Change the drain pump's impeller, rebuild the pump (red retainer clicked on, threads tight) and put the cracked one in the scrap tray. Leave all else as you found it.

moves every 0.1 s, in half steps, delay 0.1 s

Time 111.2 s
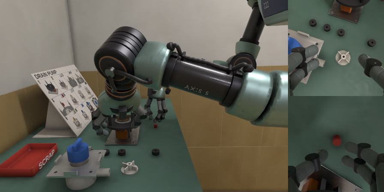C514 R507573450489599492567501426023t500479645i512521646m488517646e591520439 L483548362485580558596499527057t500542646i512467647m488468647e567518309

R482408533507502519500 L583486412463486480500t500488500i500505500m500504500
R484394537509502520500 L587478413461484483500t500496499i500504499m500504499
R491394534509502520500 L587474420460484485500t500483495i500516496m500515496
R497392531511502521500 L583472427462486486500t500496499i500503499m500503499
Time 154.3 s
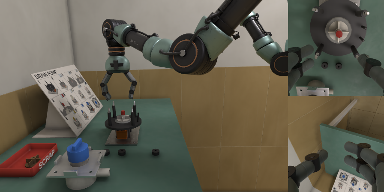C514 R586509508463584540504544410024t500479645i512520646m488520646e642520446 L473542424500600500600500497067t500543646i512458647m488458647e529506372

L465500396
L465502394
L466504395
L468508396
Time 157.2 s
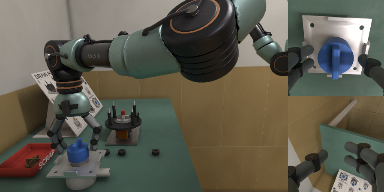C514 R586509508463584540504544410024t500479645i512520646m488520646e642520446 L453562365500600500600500497067t500543646i512458647m488458647e521498324

hold
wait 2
Lt500496500i500504500m500504500
Lt500495500i500505500m500505500
Lt500495500
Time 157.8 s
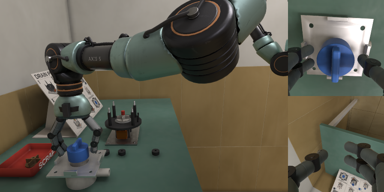C514 R586509508463584540504544410024t500479645i512520646m488520646e642520446 L453562365500600500600500497064t500541646i512460647m488460647e521498324

Lt500495500i500505500m500505500
Lt500495500i500505500m500505500
Lt500495500i500505500m500505500
Lt500495500i500506500m500505500
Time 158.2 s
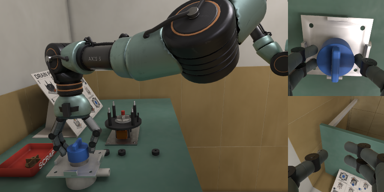C514 R586509508463584540504544410024t500479645i512520646m488520646e642520446 L453562365500600500600500497053t500535646i512466647m488465647e521498324

Lt500500499i500506500m500506500
Lt500499499i500502499m500501499
Lt500487497i500510498m500509498
Lt500473492i500518495m500517495
Lt500465487i500525492m500524493
L503494499t500467488m500525493
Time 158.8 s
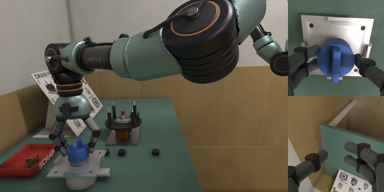C514 R586509508463584540504544410024t500479645i512520646m488520646e642520446 L453562365500600500600500497046t500532645i512469647m488469646e521498324

L503490499i500526492
L503484499m500526492
L503472499
L503458499
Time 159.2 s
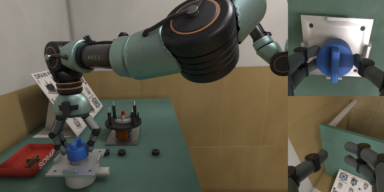C514 R586509508463584540504544410024t500479645i512520646m488520646e642520446 L453561365500600500600500497046t500532645i512469647m488469646e521498323

L503442499502500501500
L504428500
L506414501502500501500
L507408507504500500500
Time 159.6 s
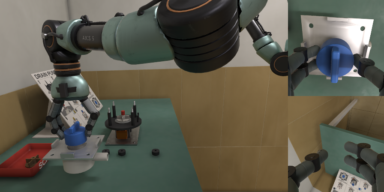C514 R586509508463584540504544410024t500479645i512520646m488520646e642520446 L453548365499600501600501497046t500532645i512469647m488469646e519493319

L517420525504500500500
L530440547504500500500
L541460567506500501500
L547472581505500503500
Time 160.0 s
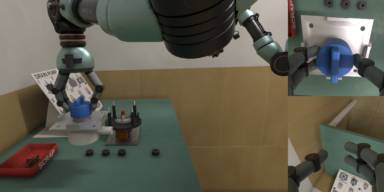C514 R586509508463584540504544410024t500479645i512520646m488520646e642520446 L457533372499600504600502497046t500532645i512469647m488469646e516488316

L550476587508500503500
L549476584508500503500
L551476585508500503500
L548478586508502503500
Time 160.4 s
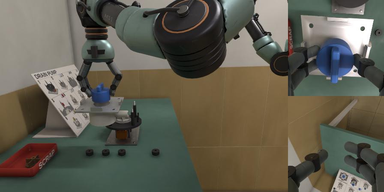C514 R586509508463584540504544410024t500479645i512520646m488520646e642520446 L467529392496599509600504497046t500532645i512469647m488469646e518496327

L540480588510502504500
L532484593511500505500
L520488597510500504500
L511492596505500503500
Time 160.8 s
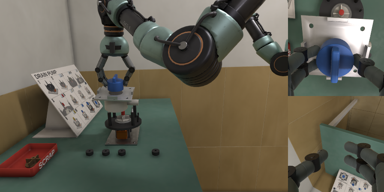C514 R586509508463584540504544410024t500479645i512520646m488520646e642520446 L475526412494598517600507497046t500532645i512469647m488469646e523505346

L506500589500500500500
L505512576494500499500
L506536548488500497500
L504554524484500495500
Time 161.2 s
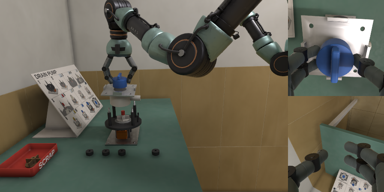C514 R586509508463584540504544410024t500479645i512520646m488520646e642520446 L475529431495599514600506497046t500532645i512469647m488469646e528506369

L503552507483500494500
L502538501484502495500
L503520499490502496500
L503502499
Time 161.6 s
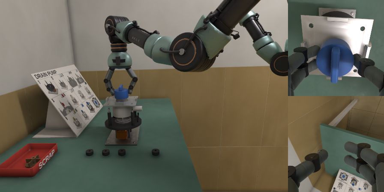C514 R586509508463584540504544410024t500479645i512520646m488520646e642520446 L476540432500600502600500495046t500532645i512469647m488469646e531504378

hold
hold
hold
hold
L501496498
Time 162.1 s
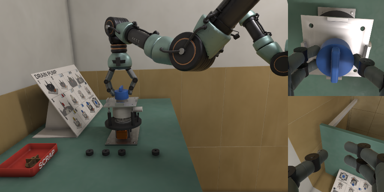C514 R586509508463584540504544410024t500479645i512520646m488520646e642520446 L476540432500600501600500495046t500532645i512469647m488469646e531504378

L499496497
hold
hold
hold
L504498500497498501500
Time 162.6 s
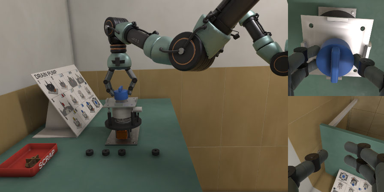C514 R586509508463584540504544410024t500479645i512520646m488520646e642520446 L475540432500600501600500495046t500532645i512469647m488469646e531504378

L505502503497496501500
L505504503
L504504500
L504504498
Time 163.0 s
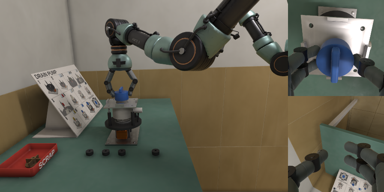C514 R586509508463584540504544410024t500479645i512520646m488520646e642520446 L476541433500600500600500497046t500532645i512469647m488469646e531503379

L502504497
L501506498
L503508499
L503508499
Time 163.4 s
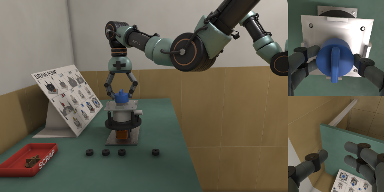C514 R586509508463584540504544410024t500479645i512520646m488520646e642520446 L475544433500600500600500497046t500532645i512469647m488469646e532504379

L504508498
L504508498
L504506498
hold
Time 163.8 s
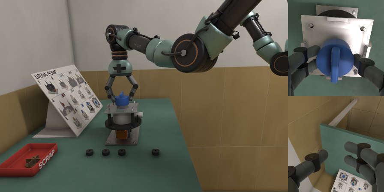C514 R586509508463584540504544410024t500479645i512520646m488520646e642520446 L476546432500600500600500497046t500532645i512469647m488469646e532505378

hold
L501500498t500476492i500520494m500520495
Lt500491498i500507499m500507499
Lt500501500i500499500m500499500
Lt500502500i500498500m500498500
Lt500503500i500497500m500497500
Lt500503500i500496500m500496500
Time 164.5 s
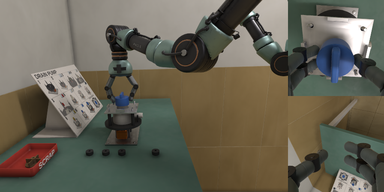C514 R586509508463584540504544410024t500479645i512520646m488520646e642520446 L476547432500600500600500497050t500534645i512467647m488467646e532505378

Lt500506500i500494500m500494500
Lm500496500
Li500497500
Lt500501501
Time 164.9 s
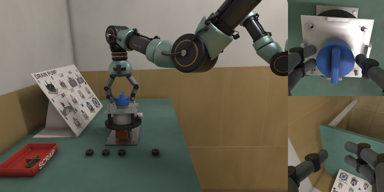C514 R586509508463584540504544410024t500479645i512520646m488520646e642520446 L476547432500600500600500497060t500539645i512462647m488462646e532505378

hold
L504492498
L504484498
L501474498
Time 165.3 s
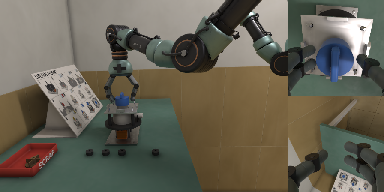C514 R586509508463584540504544410024t500479645i512520646m488520646e642520446 L476546432500600500600500497062t500540646i512461647m488462646e532505378

L500460500
L501452498
L501450494
L494466472505504503500
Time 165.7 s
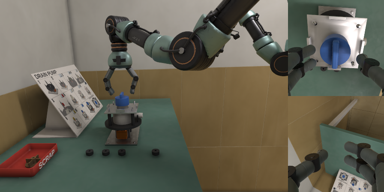C514 R586509508463584540504544410024t500479645i512520646m488520646e642520446 L476538432500600500600500497062t500540646i512461647m488462646e531503379

L484488446509512505500
L477506423505530503500
L474518413499548502500
L476542421497558501500
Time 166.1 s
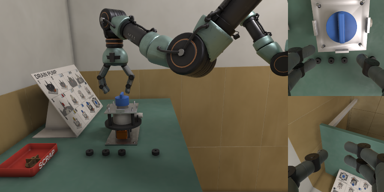C514 R586509508463584540504544410024t500479645i512520646m488520646e642520446 L472536419497600504598504481062t500540646i512461647m488462646e528506368

L479564435496560500500
L484580443496562500500
L485586448497564501500
L487584452497560501500
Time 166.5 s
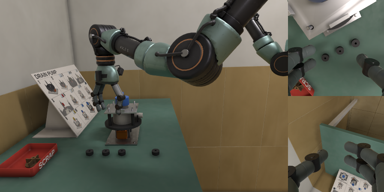C514 R586509508463584540504544410024t500479645i512520646m488520646e642520446 L467551405499600502579502439062t500540646i512461647m488462646e526507354

L490576456497554501500
L492558464497542501500
L494542475498532499500
L497520489500518500500
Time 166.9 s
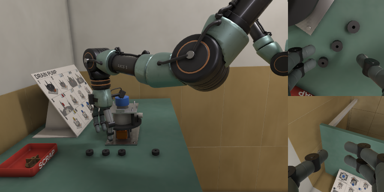C514 R586509508463584540504544410024t500479645i512520646m488520646e642520446 L464567397500600500551500414062t500540646i512461647m488462646e528509348

L502504497
hold
hold
hold
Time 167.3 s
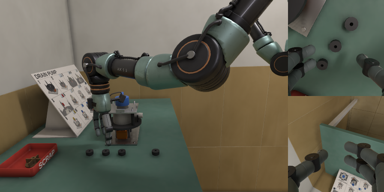C514 R586509508463584540504544410024t500479645i512520646m488520646e642520446 L464569396500600501547500412062t500540646i512461647m488462646e528509348

hold
L503514499t500492500i500508500m500508500
L502534501t500488500i500512500m500512500
L503544499t500488500i500512500m500512500
L503546499499500502500t500488500i500512500m500511500
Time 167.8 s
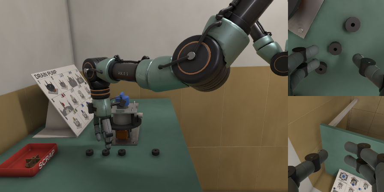C514 R586509508463584540504544410024t500479645i512520646m488520646e642520446 L464574396500600500547500412046t500532646i512469647m488469647e528509349

L501538498t500488497i500509498m500509498
L502528501t500496500i500503500m500502500
L502514501t500490497i500508498m500507498
Lt500479491i500517494m500516495
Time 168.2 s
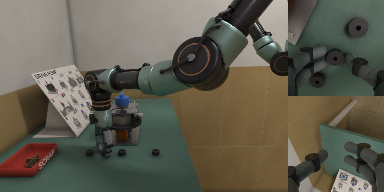C514 R586509508463584540504544410024t500479645i512520646m488520646e642520446 L464582396500600500547500412027t500521645i512478646m488478646e529509352

Lt500502501i500500501m500500501
Lt500507503
Lt500509503i500495502
L503498499t500505501
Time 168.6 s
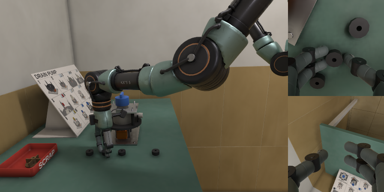C514 R586509508463584540504544410024t500479645i512520646m488520646e642520446 L464582396499600500547500412024t500521646i512480647m488479646e529510352

Lt500496500i500504500m500503500
Lt500494500i500506500m500505500
Lt500494500m500505500
Lt500494500i500506500m500505500
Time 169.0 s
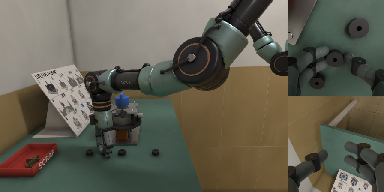C514 R586509508463584540504544410024t500479645i512520646m488520646e642520446 L464582396499600500547500412021t500520646i512482647m488481647e529510352

Lt500496498i500503499m500502499
Lt500490496i500507497m500506498
Lt500485493i500511495m500511496
Lt500487495i500510496m500510496
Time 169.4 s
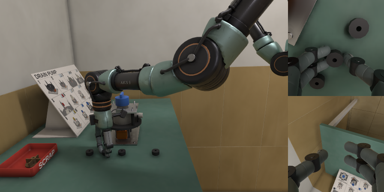C514 R586509508463584540504544410024t500479645i512520646m488520646e642520446 L464582396499600500547500412017t500518646i512484647m488482647e529510352

Lt500489496i500508497
L503492499i500508497m500509497
L501486498
L501474498
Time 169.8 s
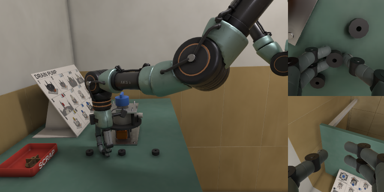C514 R586509508463584540504544410024t500479645i512520646m488520646e642520446 L464582396499600500547500412016t500517645i512484646m488483646e529510352

L503460499
L503444499500498500500
L503432499500494500500
L501412498500480500500
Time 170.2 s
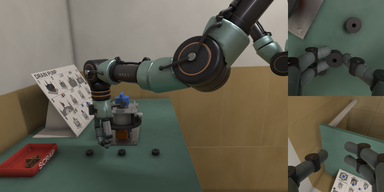C514 R586509508463584540504544410024t500479645i512520646m488520646e642520446 L464572396499600500548500412016t500517645i512484646m488483646e529509349

L502398501499466497500t500487495i500509496m500510496
L502404513499464497500t500486494i500511496m500511496
L503422530500466500500t500484494i500512496m500513496
L504440559500464500500t500486494i500510496m500511496
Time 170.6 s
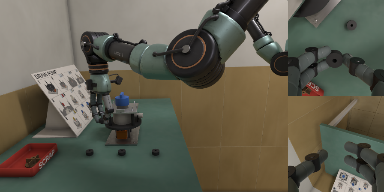C514 R586509508463584540504544410024t500479645i512520646m488520646e642520446 L464552398500600500567500426016t500517645i512485646m488483646e525506347

L505462583500464500500t500489496i500508498m500509497
L505474590500470500500
L504482580500478500500
L503496556500488500500
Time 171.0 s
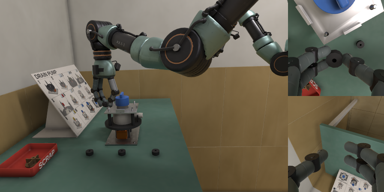C514 R586509508463584540504544410024t500479645i512520646m488520646e642520446 L464544415500600500583500444016t500517645i512484647m488483646e524504363

L504510531
L503512511
hold
hold
